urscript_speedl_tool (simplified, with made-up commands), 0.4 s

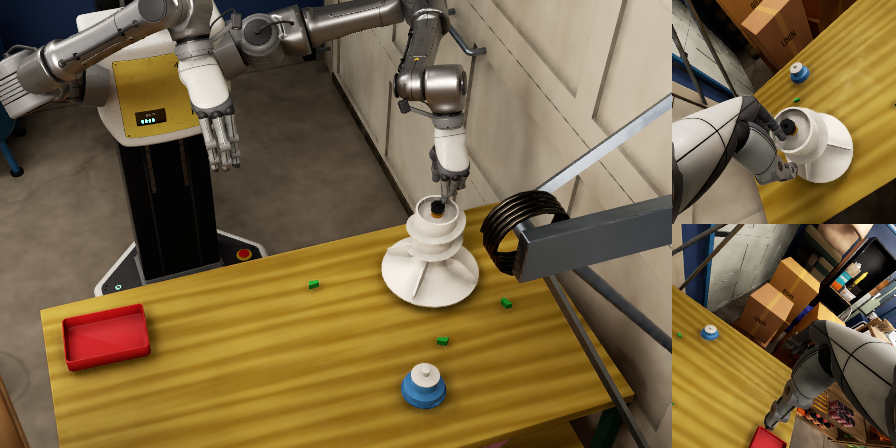R -188 1016 1226, 0 100 0, 35 0 -94, 104, tips 9 -10 133, 25 112 135, 7 113 135, -11 113 131. L 234 1315 1433, -4 98 20, -24 -21 95, 24, tips 14 -22 134, 15 -79 136, 7 -47 80, -11 -43 71. Base. Camera 1544, 1 70 71, 100 -1 0

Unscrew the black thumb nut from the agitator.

right: speedl(in_tool([-0.002, 0.000, 0.000, 0.00, 0.00, 0.00]), a=5)
right: rq_move(0)
right: set_thumb([0.000, 0.000, 0.000])
right: set_index([0.000, 0.000, 0.000])
right: set_middle([0.000, 0.000, 0.000])
right: set_ring([0.000, 0.000, 0.000])
left: speedl(in_tool([0.050, 0.004, 0.000, -0.01, -0.04, 0.12]), a=5)
left: rq_move(200)
left: set_thumb([0.000, 0.000, 0.000])
left: set_index([0.000, 0.002, -0.002])
left: set_middle([0.000, 0.000, 0.000])
left: set_ring([0.000, 0.000, 0.000])
set_base([0.000, 0.000, 0.000])
